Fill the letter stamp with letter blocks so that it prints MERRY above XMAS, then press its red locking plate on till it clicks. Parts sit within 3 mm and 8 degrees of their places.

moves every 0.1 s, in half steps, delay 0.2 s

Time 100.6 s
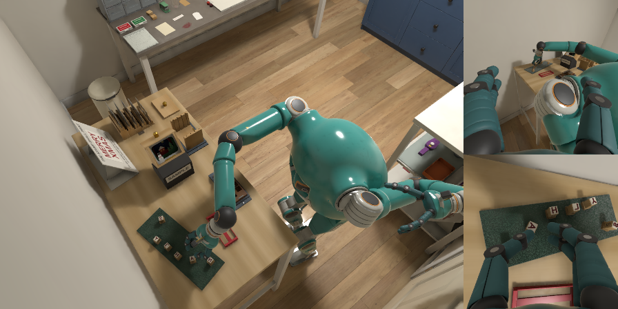C557 R456794338446582482440477576020t500481646i512518647m488518646e494746423 L620733352400509499499501600126t500575645i512426647m488426647e674789395

R496502494500504500500
R498500498500502500500
hold
hold
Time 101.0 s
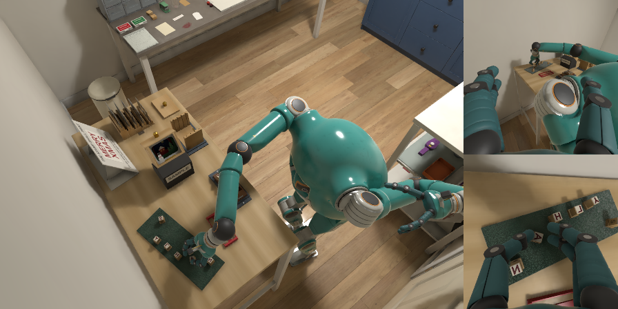C557 R454795333444582487448478582020t500481646i512518647m488518646e501748414 L620733352400509499499501600126t500575645i512426647m488426647e674789395

hold
R500510498t500496500i500504500m500503500
R498518498500502500500
R498522498i500503500m500503500
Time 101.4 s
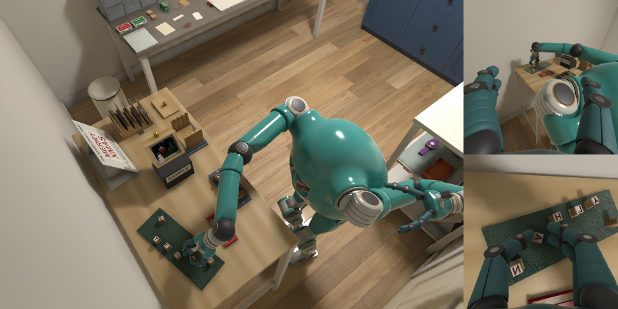C557 R454796333444582487448478583020t500481646i512518647m488519646e501748414 L620733352400509499499501600126t500575645i512426647m488426647e674789395

R500520500
R500514500
R500506500
hold
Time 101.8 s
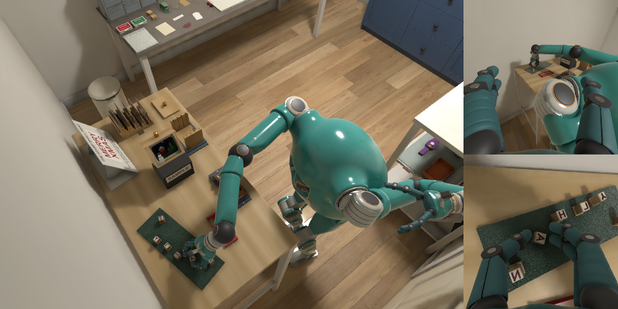C557 R454800333444582488449478583027t500477646i512522647m488521647e501750414 L620733352400509499499501600126t500575645i512426647m488426647e674789395

hold
hold
R500502500498500500500t500505500i500495500m500492500
R500504500m500490500
Rt500505500i500495500m500495500
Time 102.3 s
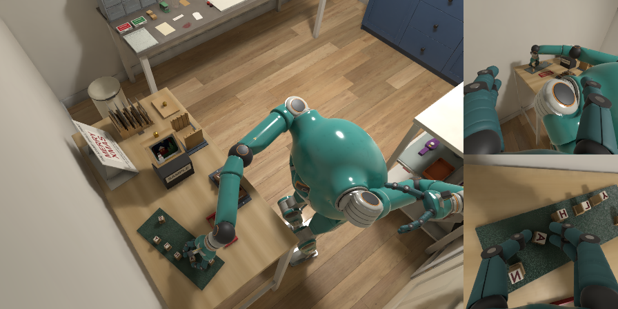C557 R454800333444582488449478583027t500477646i512522647m488522647e501750414 L620733352400509499499501600126t500575645i512426647m488426647e674789395

Rt500505500i500494500m500495500
Rt500505500i500495500
R500498500t500502499i500499499m500498499
R500488500t500504498i500498498m500496498
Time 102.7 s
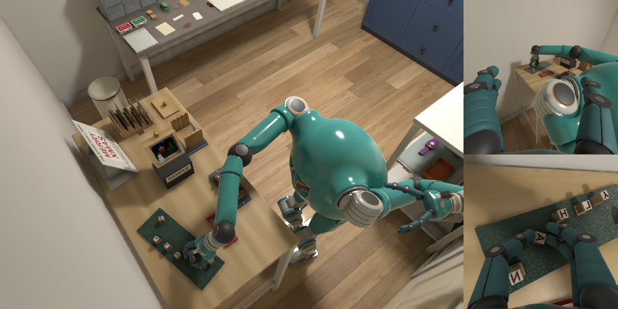C557 R454801333444582487449478583016t500482646i512516647m488515647e500751414 L620733352400509499499501600126t500575645i512426647m488426647e674789395

R500476500t500507497i500496498m500493497
R500460500t500508497m500493497
R500452502i500496499m500492497
R504466512502492500500m500491497
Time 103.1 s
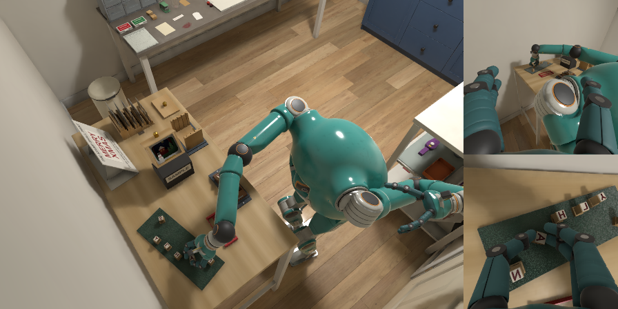C557 R454798333444582487449478583011t500485645i512513645m488514646e501749414 L620733352400509499499501600126t500575645i512426647m488426647e674789395

R512484524502482500500
R520492542504472498500i500499500
R528490558508462498500
R536488572510450498500
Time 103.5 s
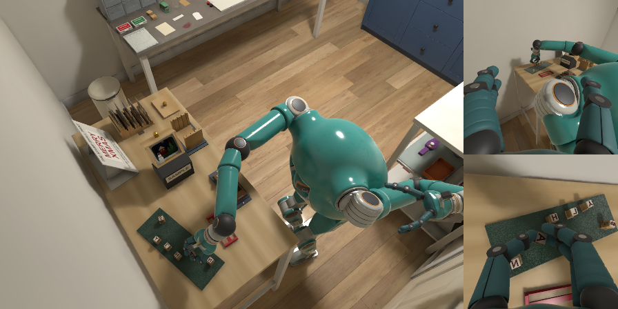C557 R455791335445582484444478579009t500486645i512509644m488514647e497744419 L620733352400509499499501600126t500575645i512426647m488426647e674789395

R544488584512440498500
R548490594514434498500
R550490598514430500500
R552494602514428502500
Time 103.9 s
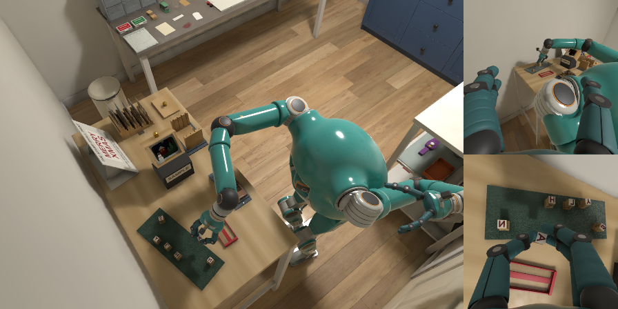C557 R464788351454584471419473552008t500486645i512509645m488514647e483740442 L620733352400509499499501600126t500575645i512426647m488426647e674789395

R554496602514428504500
R552498602512428506500
R552500602512426506500e507496618
R554502602510426508500e515502616
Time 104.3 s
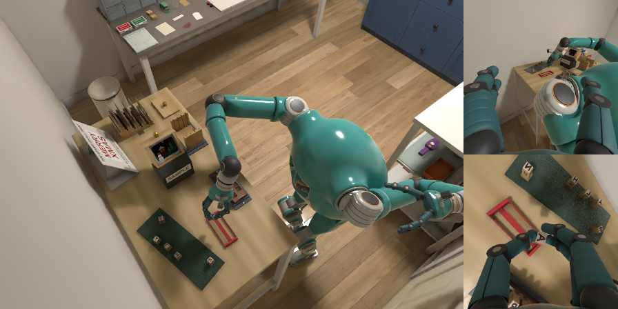C557 R476787372470586458405468501008t500486645i512509645m488514647e478739470 L620733352400509499499501600126t500575645i512426647m488426647e674789395

R554504600508428510500e524506608
R550508594508430510500
R544506582504438508500
R534510568504450506500
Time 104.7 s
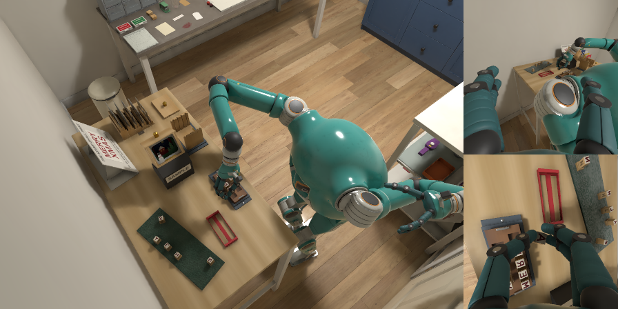C557 R488787395488588453422463450008t500486645i512509645m488514647e482740496 L620733352400509499499501600126t500575645i512426647m488426647e674789395

R524506548502464504500
R516506528502478502500
R508510514500488502500
R502516506
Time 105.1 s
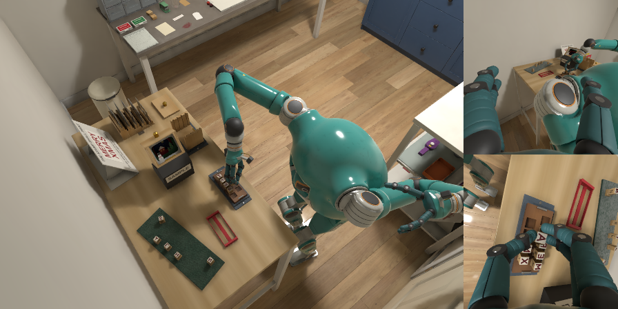C557 R496789410501588453449460424008t500486645i512509645m488514647e488741512 L620733352400509499499501600126t500575645i512426647m488426647e674789395

R500520500
R500518498502500498500
R500510500
R498504500500500500500
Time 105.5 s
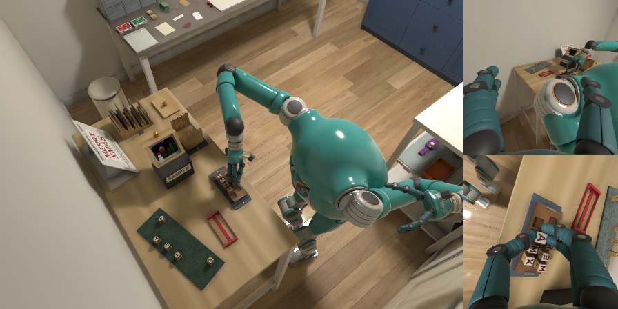C557 R498792412502588453453459421008t500486645i512509645m488514647e489743514 L620733352400509499499501600126t500575645i512426647m488426647e674789395

hold
hold
Rt500506498m500490496
hold
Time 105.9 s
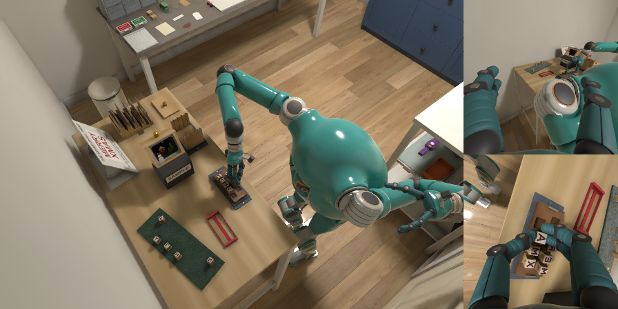C557 R497793412503588454453460421008t500486645i512509645m488514647e489743513 L620733352400509499499501600126t500575645i512426647m488426647e674789395

hold
R500504498500498500500
R498508498
R498510498
R500508500502500500500
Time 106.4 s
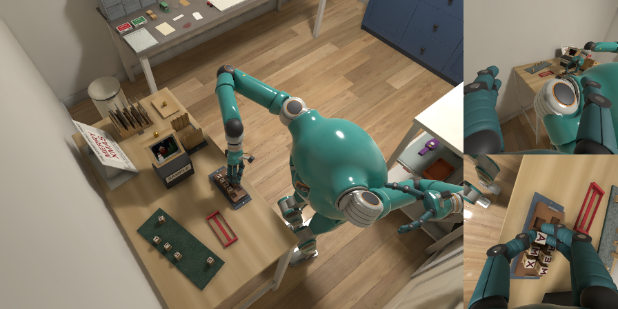C557 R497793412503588454454460421008t500486645i512509645m488514646e489744513 L620733352400509499499501600126t500575645i512426647m488426647e674789395

R506506500
R510504500500500498500
R502504500496500486500
R492506502494500474500e506512512
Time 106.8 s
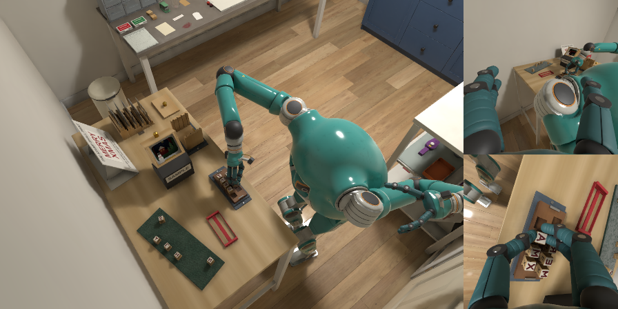C557 R498795411503589454454461420008t500486645i512509645m488514646e488744512 L620733352400509499499501600126t500575645i512426647m488426647e674789395

R488508502494498470500e506510514
R488506502494498472500e504516514
R492502500494500482500
R498502500
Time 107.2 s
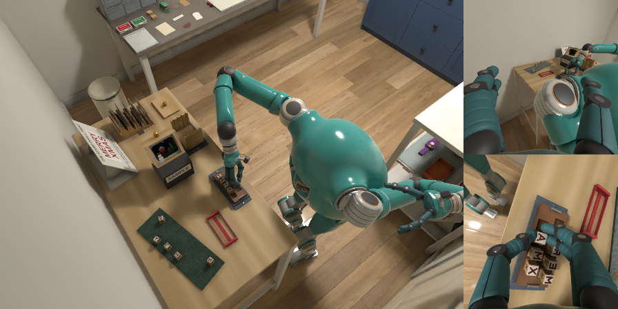C557 R497796412518586451448466421008t500486645i512509645m488514646e489746515 L620733352400509499499501600126t500575645i512426647m488426647e674789395

hold
hold
Rt500504499m500492498
R500502500t500501499m500497499
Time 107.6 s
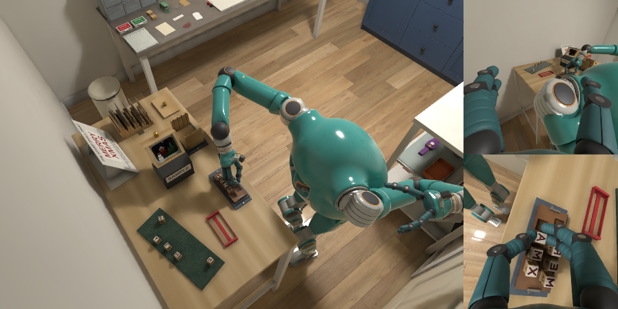C557 R496797412524583449446468422008t500486645i512509645m488514646e489748516 L620733352400509499499501600126t500575645i512426647m488426647e673789395

Rt500499500i500501500m500501500
R500500500t500498500i500502500m500502500
R500490500t500497500i500504500m500504500
R500478500
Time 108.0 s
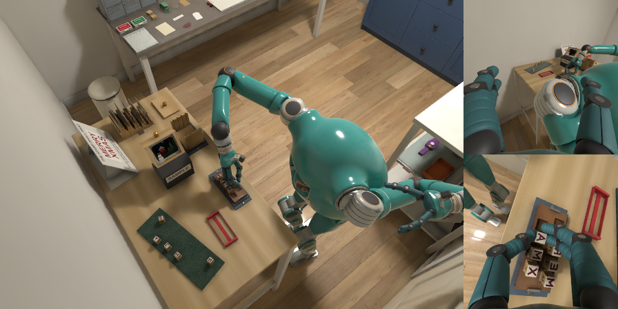C557 R496797412524583449446468422010t500484645i512509645m488514647e489748516 L620733352400509499499501600126t500575645i512426647m488426647e673789395

R500466500i500504501
R500456500t500499500i500505501
R502450500i500505502
R502446500t500499500i500504501
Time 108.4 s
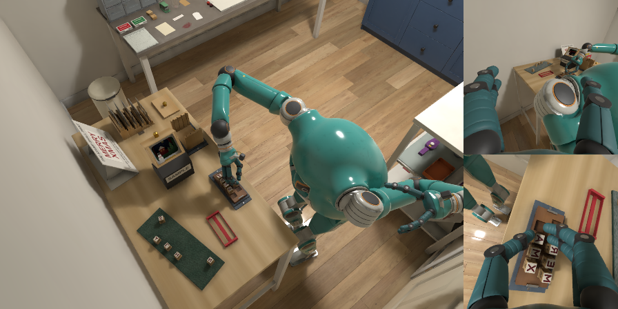C557 R496792412524583449446468422016t500482645i512512645m488518647e490747516 L620733352400509499499501600126t500575645i512426647m488426647e673789395

R500440500i500503501
R500438500e504472494
R500456498
R500480498
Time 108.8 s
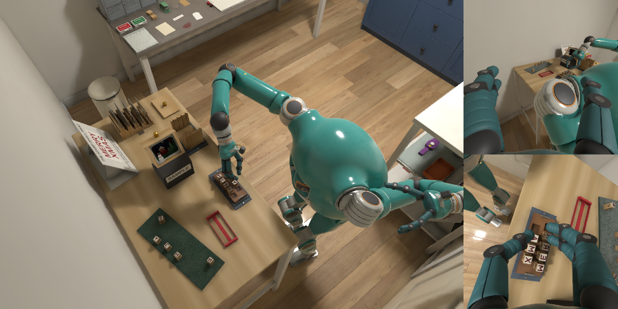C557 R496780412524583449446468422019t500481645i512517646m488518647e490743515 L620733352400509499499501600126t500575645i512426647m488426647e673789395

R500494500
Ri500501500
hold
hold
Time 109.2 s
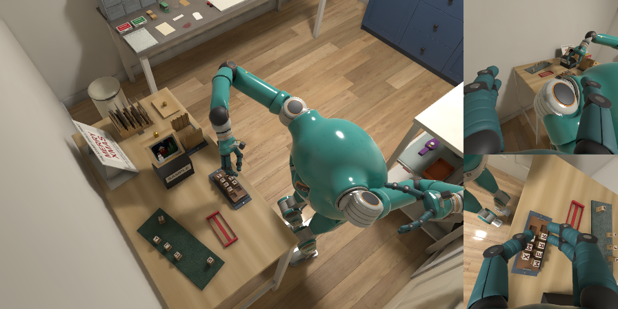C557 R496774412524583449446468422020t500481645i512518646m488518647e490740514 L620733352400509499499501600126t500575645i512426647m488426647e674789395

B500500504
B500498514
B501497529
B501495544
B501494556
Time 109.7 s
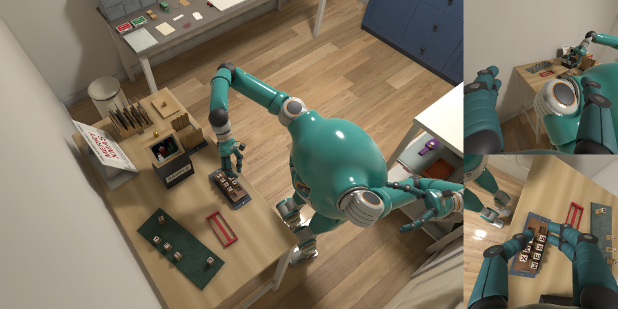C557 R497774409526583450448468421020t500481645i512519646m488518647e489740513 L622733353401509496496501600126t500575645i512426647m488426647e674789397

B501493564
B501493568
B502492569
B502493565
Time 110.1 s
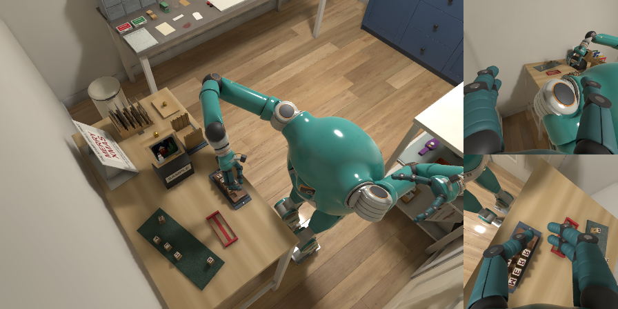C557 R499774394534583455463468413020t500481645i512519646m488518647e474740496 L632733362403509479479501598126t500575645i512426647m488426647e676789412

B501494558
B501495548
B501496536
B500498520
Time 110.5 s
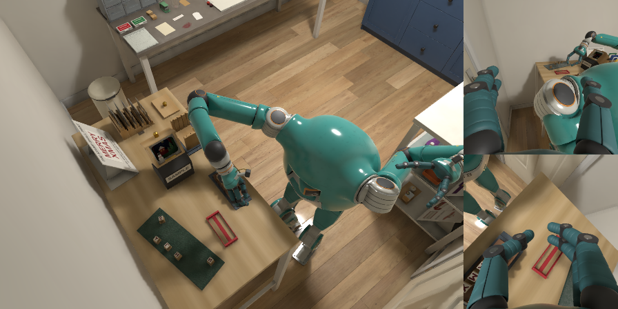C557 R505774379542583463480468407020t500481645i512519646m488518647e460740473 L641733373409509460460501592126t500575645i512426647m488426647e675789431

hold
hold
hold
hold
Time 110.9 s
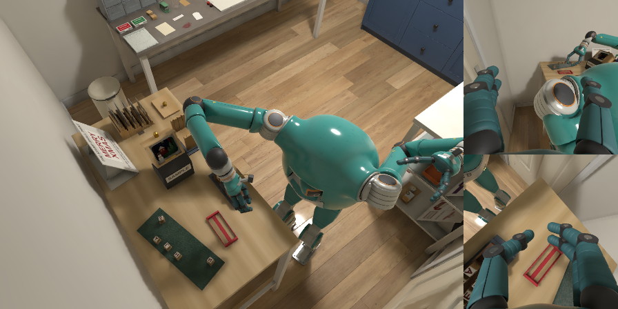C557 R507774375544583465485468406020t500481645i512519646m488518647e456740464 L644733376411509456456501590126t500575645i512426647m488426647e673789438

hold
hold
hold
R492502498500508500500t500496500i500503500m500503500
R480504496500520500500
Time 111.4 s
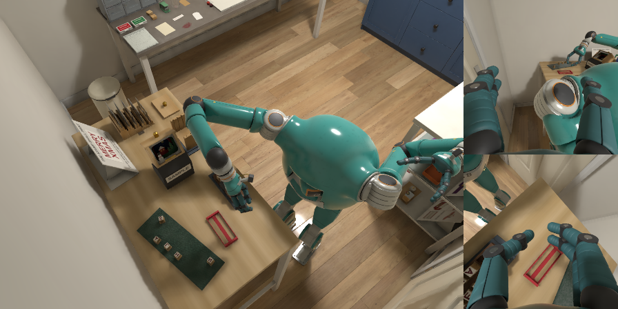C557 R507774375544583465485468406020t500481645i512519646m488518647e457740465 L644733376411509456456501590126t500575645i512426647m488426647e673789438

R464510494502540498500m500503500
R448514490502558498500
R434516486500570498500
R426516484500578498500
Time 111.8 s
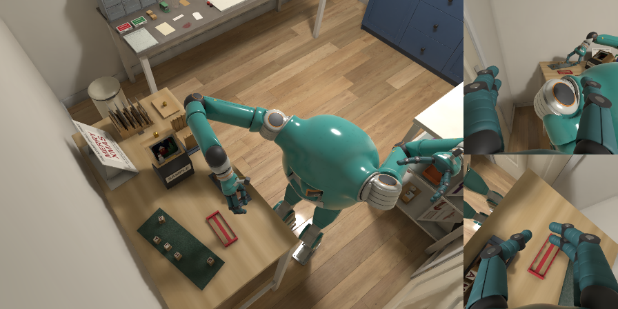C557 R501776374536583457464469412027t500477645i512521646m488521647e457739468 L644733376411509456456501590126t500575645i512426647m488426647e673789438

R422518482502584498500e506486514
R424518480500584498500
R424518480498584498500
R424518480500586498500
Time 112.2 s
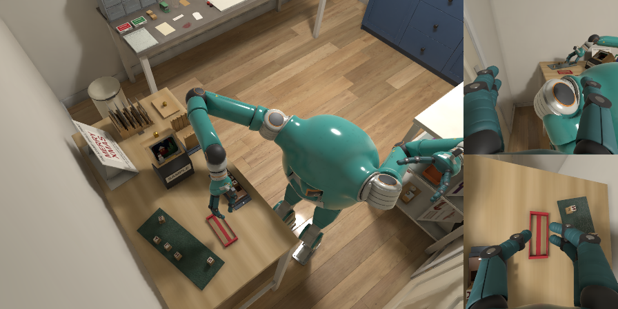C557 R484780370507583444420471447027t500477645i512522646m488522647e459738474 L644733376411509456456501590126t500575645i512426647m488426647e673789438

R424518478500586498500
R424518478498584498500
R424518478498584498500
R422518478498586500500e498500422
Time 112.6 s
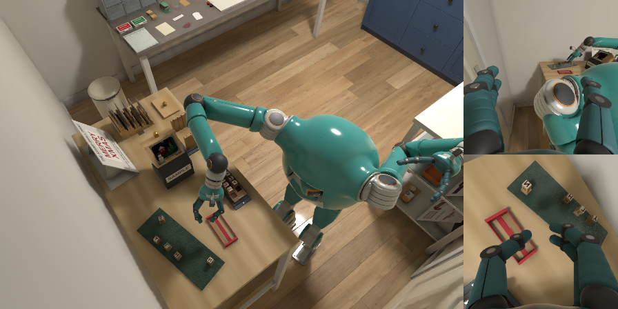C557 R466784365474583450404473506027t500477645i512522646m488522647e457738467 L644733376411509456456501590126t500575645i512426647m488426647e673789438

R422518476498586500500e500504416
R424516476498584500500e504512414
R422518476496584502500e510514410
R422520476498584502500e518514404
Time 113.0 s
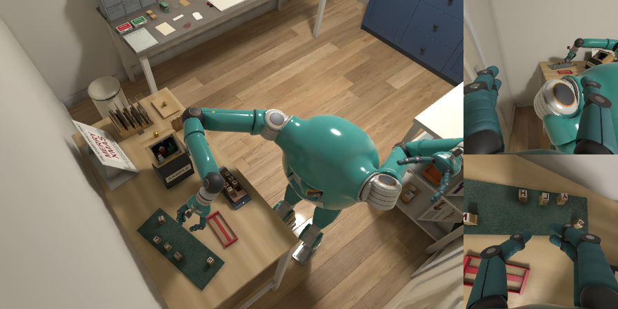C557 R448787361450583474426475563027t500477645i512522646m488522647e456739450 L644733376411509456456501590126t500575645i512426647m488426647e673789438

R428516476498580502500
R432516478498572502500
R438518482498564500500
R448512484498556502500
